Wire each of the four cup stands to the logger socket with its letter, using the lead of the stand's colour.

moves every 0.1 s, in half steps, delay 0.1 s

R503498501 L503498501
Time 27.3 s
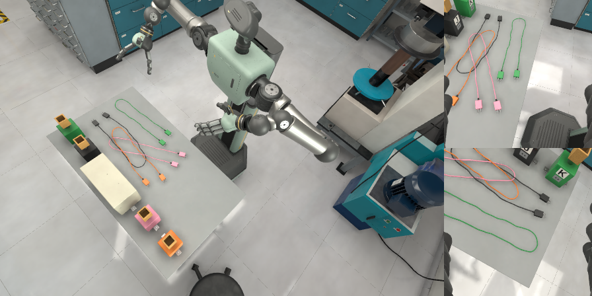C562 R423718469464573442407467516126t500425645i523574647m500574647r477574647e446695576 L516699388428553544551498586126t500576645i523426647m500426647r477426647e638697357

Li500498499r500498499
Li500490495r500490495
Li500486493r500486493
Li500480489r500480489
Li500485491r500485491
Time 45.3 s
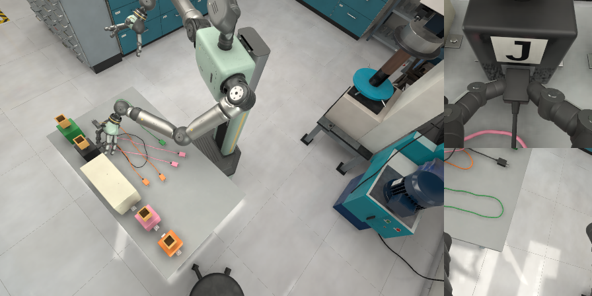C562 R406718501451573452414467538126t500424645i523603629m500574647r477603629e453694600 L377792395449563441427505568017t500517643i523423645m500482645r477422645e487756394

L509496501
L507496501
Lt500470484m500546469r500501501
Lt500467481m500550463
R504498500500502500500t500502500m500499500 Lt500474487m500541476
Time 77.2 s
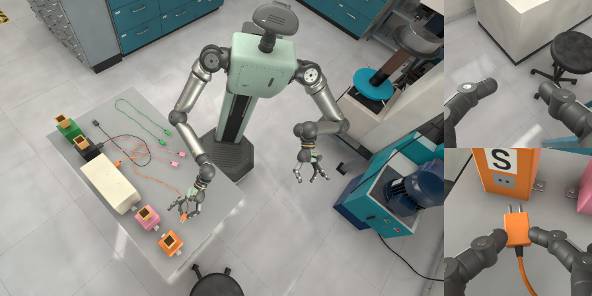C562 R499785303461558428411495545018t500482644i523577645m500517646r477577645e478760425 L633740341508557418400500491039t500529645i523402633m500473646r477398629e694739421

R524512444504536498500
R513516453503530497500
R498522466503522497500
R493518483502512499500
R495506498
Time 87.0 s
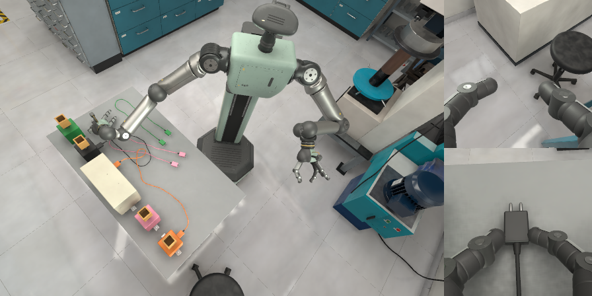C562 R361800427444562555568496573019t500479644i523599633m500516645r477600631e449750455 L633740341508557418400500491039t500529645i523402633m500473646r477398629e694740421

Rt500534481i500495504m500454468r500494505
Rm500454467r500494505
Ri500497502r500494505
R503482501501496502500r500494505
R506452498501490502500i500498501r500492505
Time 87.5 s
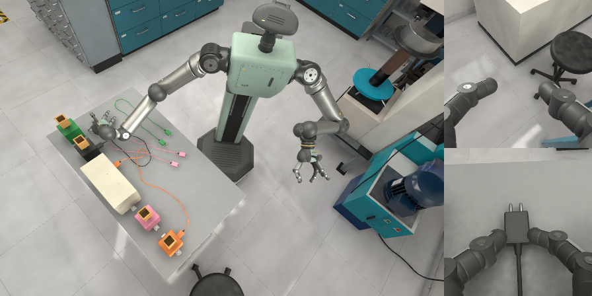C562 R361800428444562556568496573018t500481643i523591639m500516644r477597634e449750455 L633740341508557418400500491039t500529645i523402633m500473646r477398629e694740421

R519430488502480504500
R539426470502470506500t500530485i500497502m500457472
R560442452502466506500t500533482i500496502m500453467e461442556
R572460441504464505500e470446537
R579478436504464505500i500498501e477454517
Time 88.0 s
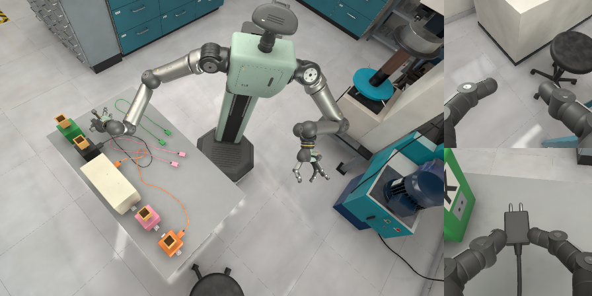C562 R369784420431558543551497586018t500481643i523587641m500516644r477584643e439738469 L633740341508557418400500491039t500529645i523402633m500473646r477398629e694740421

R580490433502464506500i500497501
R580498433502464504500
R579498431500462504500i500497502m500453466r500505497
R579500431499462503500i500496502
R579500431501462502500
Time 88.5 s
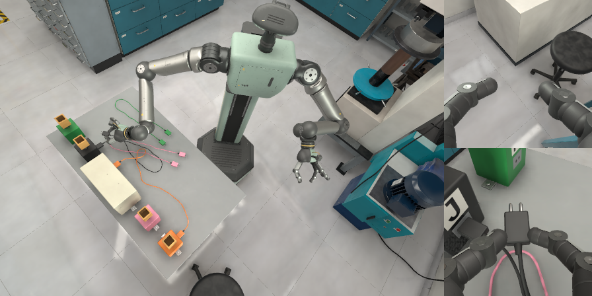C562 R390782401417553517518496598018t500481643i523582643m500516645r477584643e434728469 L633740341508557418400500491039t500529645i523402633m500473646r477398629e694740421

R579500431500462500500i500499500
R578500429499462498500i500499500
R578500429499462498500
R579500431498462496500
R579502431500462496500
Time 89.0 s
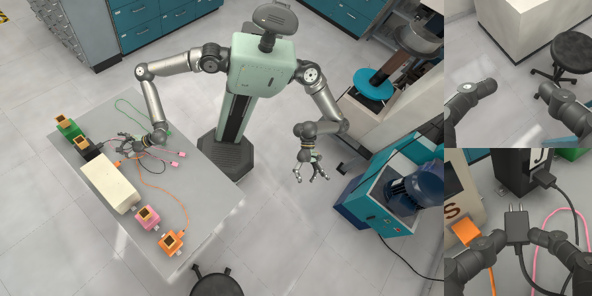C562 R412782381416553487482495598018t500481643i523579645m500516644r477589640e434727465 L633740341508557418400500491039t500529645i523402633m500473646r477398629e694740421

R581502430502462495500t500530484i500499501m500455470
R578502429502460495500t500531484m500455469
R576504428501462493500t500532482m500453466
R574508425503462492500i500499500
R569514422504462494500t500528486m500458473r500499500
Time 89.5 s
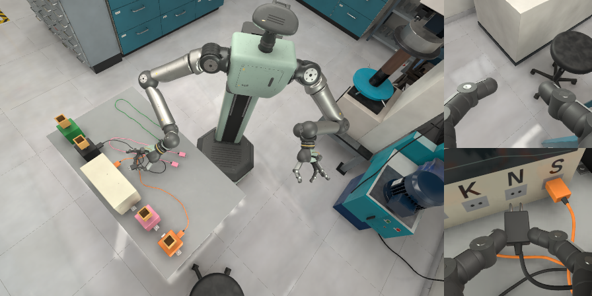C562 R434783360428557460448495585018t500481643i523578645m500516645r477589640e439737461 L633740341508557418400500491039t500529645i523402633m500473646r477398629e694740421

R549522431504466494500t500526488m500460476
R522530445502474495500t500529485m500456471
R502530469501484497500t500533482m500453466r500503498
R497514488
Rt500531483m500455469
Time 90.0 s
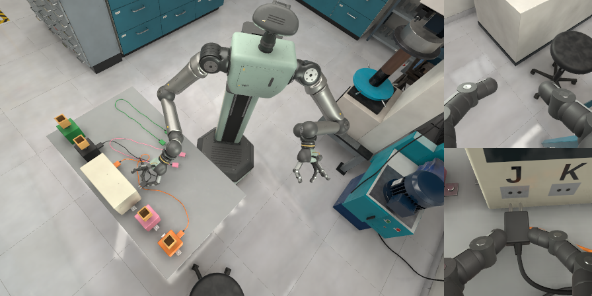C562 R445790342444561444427495568018t500481643i523577645m500516645r477584643e460762462 L633740341508557418400500491039t500529645i523402633m500473646r477398629e694740421

Rt500525488i500497501m500461477r500503498
Rt500520492i500494502m500468484r500501500
Rt500514495i500495502m500476490
Ri500499500r500502498
R500500504i500503499
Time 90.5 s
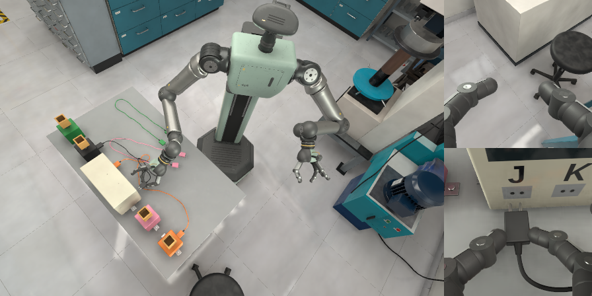C562 R444790342444561444427496568019t500480643i523572647m500517645r477585643e460762462 L633740341508557418400500491039t500529645i523402633m500473646r477398629e694740421

Rm500476489r500499500
Rt500516494i500504499r500496502
hold
Rr500496502
R498498501
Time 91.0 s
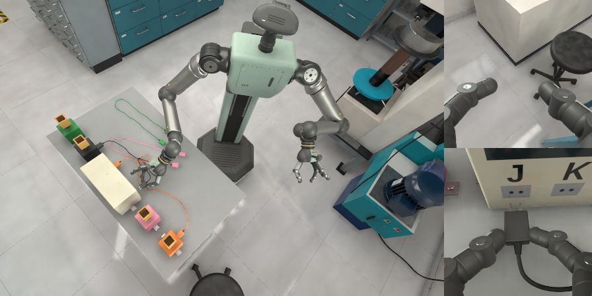C562 R444790343444561444427496568019t500480644i523577645m500517645r477582643e460762463 L633740341508557418400500491039t500529645i523402633m500473646r477398629e694740421

R494500496500502500500
R487502490500504500500r500498501
R486500487
R486500488
R489500490
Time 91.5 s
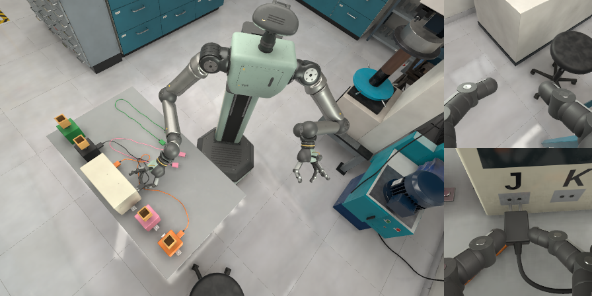C562 R442791340443561445428495569019t500480644i523577645m500517645r477580645e461762460 L633740341508557418400500491039t500529645i523402633m500473646r477398629e694740421

R490498491
R489496490t500520492m500470485r500499500
R488498488t500523490m500466481
R489500490t500526487m500461477r500499500
R486500488t500529485m500457472e501500491
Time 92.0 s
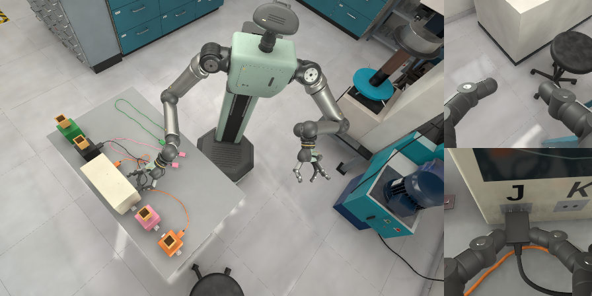C562 R440791338443562445428495569018t500481643i523577645m500517645r477578645e463764458 L633740341507557418400500491039t500529645i523402633m500473646r477398629e694740421

R484500487t500532482m500454467e502500488
R480500485t500533481m500452465e503502488
R479502481e507502486
R482502484e506502489
R480500485e504500489
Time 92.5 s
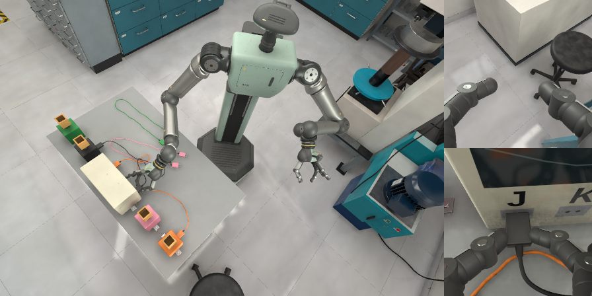C562 R439791337443562445428495569018t500482642i523577645m500518645r477578645e463764457 L633740341507557418400500491039t500529645i523402633m500473646r477398629e694740421

hold
R489498496
R501498506
R502498506
R502498506
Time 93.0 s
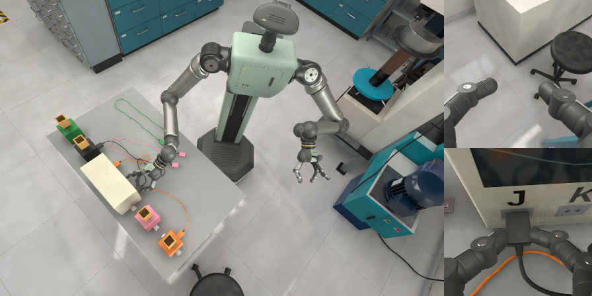C562 R439791337443561445428495569018t500482642i523577645m500517645r477578645e462763458 L633741340508557418400500491039t500529645i523402633m500473646r477398629e694740421

hold
Rt500531484m500454469r500499500
Rt500526487i500497501m500460476r500496501
Rt500521491i500495502m500467483r500494503
R501500502t500511496i500498501m500482493r500498501
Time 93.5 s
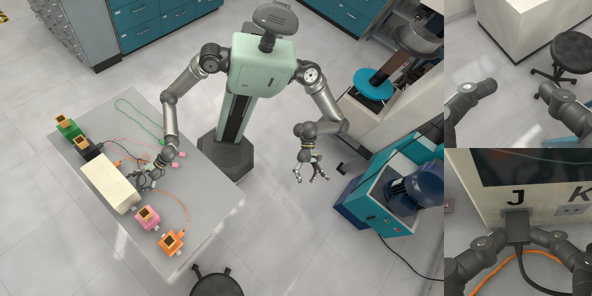C562 R439791337443561445428496569018t500481643i523575646m500517645r477575646e462763458 L633740341508557418400500491039t500529645i523402633m500473646r477398629e694740421

R500500500t500501500i500502499m500499500r500503499
Rt500500499m500499500
Rm500500499
R502498504t500500499m500500499
R507496510t500499500
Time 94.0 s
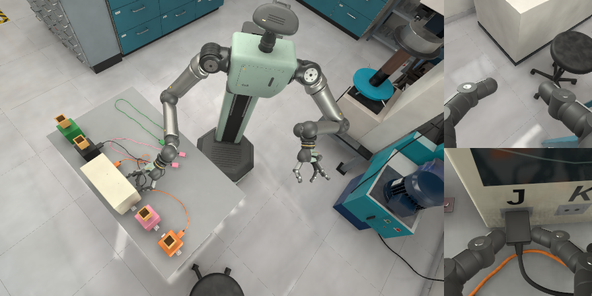C562 R439791337443561445428496569023t500479643i523577645m500520645r477577645e462763458 L633740341508557418400500491039t500529645i523402633m500473646r477398629e694740421

R514492518500496500500t500498500m500501500
R522486525498490501500t500498500
R525484528496480502500t500496500i500502499m500503500r500502499
R523488527496470502500t500494501i500512494m500506501r500512494e532524565
R519490524496464502500i500514492m500506501r500517491e542528567
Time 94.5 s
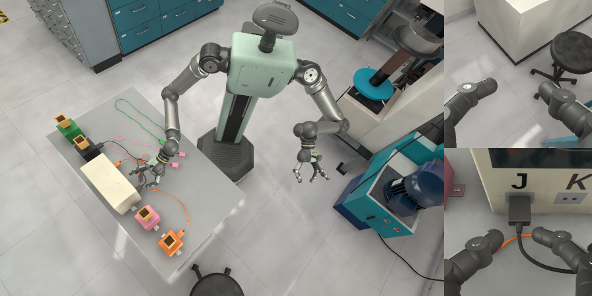C562 R444789343449560438421496561028t500477643i523578645m500522645r477578645e463764466 L633740341507557418400500491039t500529645i523402633m500473646r477398629e694740421

R517490525494462502500t500495502i500514492m500505501r500516490e541522561
R517490525494462502500t500497501i500513491r500513491e529512553
R517490525494462502500i500511492r500509492e508498544
R517492525496460500500t500499500i500509493m500501500r500507494e490488537
R517492525496460500500e477480532
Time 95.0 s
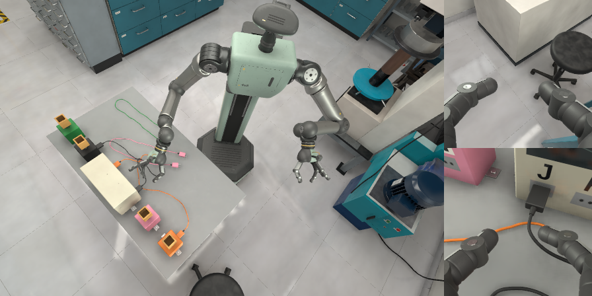C562 R450786349476556420403495526038t500471645i523600632m500527646r477599632e470767484 L633740341508557418400500491039t500529645i523402633m500473646r477398629e694740421

R517490525496462500500t500499500r500502498e469472529
R519490524497462499500
R519492524497462499500
R518492523497460499500r500503498
R518492523499460498500
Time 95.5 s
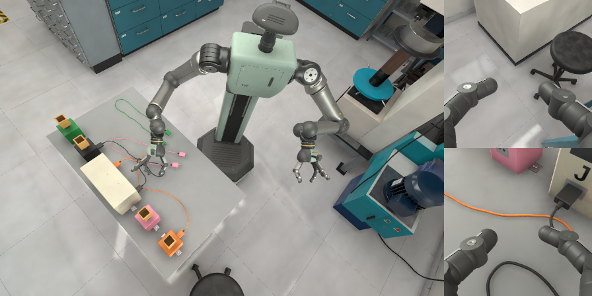C562 R455784355503553415400496493039t500471645i523602629m500528646r477598633e463761490 L633740341508557418400500491039t500529645i523402633m500473646r477398629e694740421

R518492523499462498500r500504496
R518492523500462500500r500503497
R518492523500462500500
R520492522500462500500
R520496522500462500500
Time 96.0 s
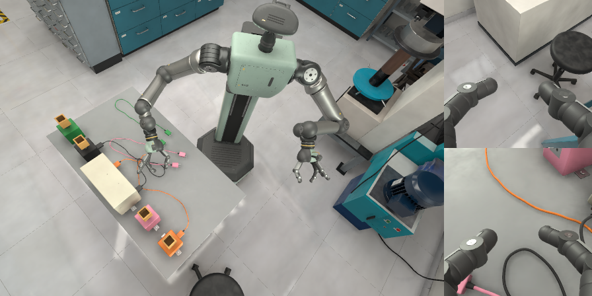C562 R461782362534553422409496458040t500471645i523602629m500528646r477602629e454753490 L633740341508557418400500491039t500529645i523402633m500473646r477398629e694740421

R520496522503462501500
R522496521503462501500
R523498518503462501500
R524502520503462501500
R521504519502462504500
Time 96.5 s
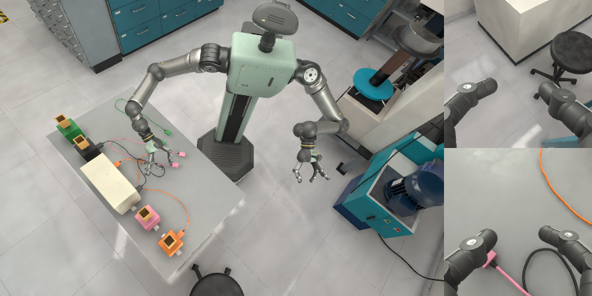C562 R468782368560555442433496426040t500471645i523602629m500528646r477602629e442741482 L633740341508557418400500491039t500529645i523402633m500473646r477398629e694740421

R521508519502460504500e464450452
R521512519503460503500
R520516515504462505500
R516522513502464506500
R511524510502464506500
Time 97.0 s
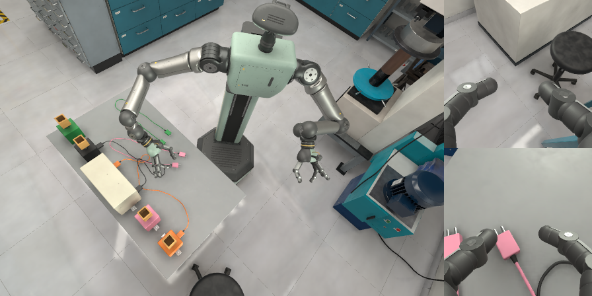C562 R474787373575559469464496407040t500471645i523602629m500528646r477602629e435729467 L633740341508557418400500491039t500529645i523402633m500473646r477398629e694740421

R508526508502466506500
R504528505502472504500e505494430
R503522503501482502500e505494450
R502508504501492502500
hold
